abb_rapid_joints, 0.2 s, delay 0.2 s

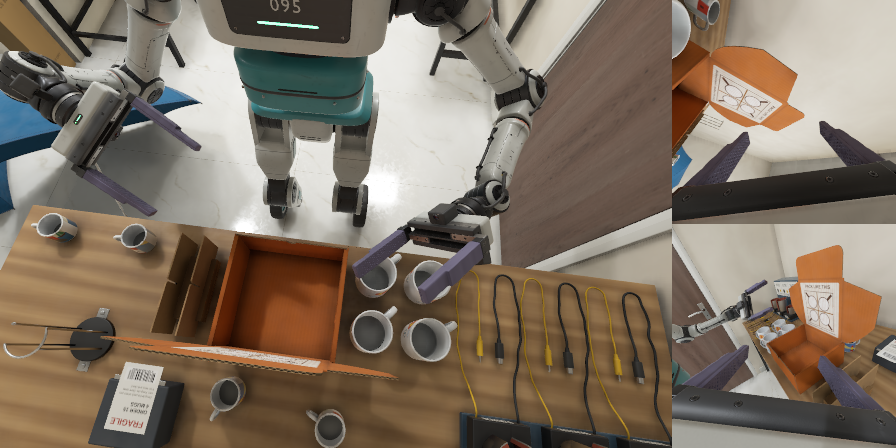R joints 3 30 26 132 -84 89 -10, 385 -183 1053, 40 84 -36, 77 -52 -37, 128. L joints -1 51 -8 113 -20 23 25, 525 201 1082, 68 -69 25, 32 59 74, 128. Torso joints 365. Base. Camera 629 123 1559, -35 -2 -94, -11 99 2
T_ROB_R: MoveAbsJ [2.5,29.7,25.8,131.8,-83.9,89.1,-10.3], vmax, fine, tool0;
T_ROB_R: g_MoveTo 128.0;
T_ROB_L: MoveAbsJ [-0.5,50.6,-8.3,112.6,-20.2,23.3,25.1], vmax, fine, tool0;
T_ROB_L: g_MoveTo 128.0;
Set_torso [365.2];
Set_base [0.0,0.0,0.0];

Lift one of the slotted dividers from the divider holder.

T_ROB_R: MoveAbsJ [2.4,29.7,25.8,131.8,-83.9,89.1,-10.4], vmax, fine, tool0;
T_ROB_L: MoveAbsJ [4.7,51.4,-16.4,109.5,-35.7,39.7,10.1], vmax, fine, tool0;
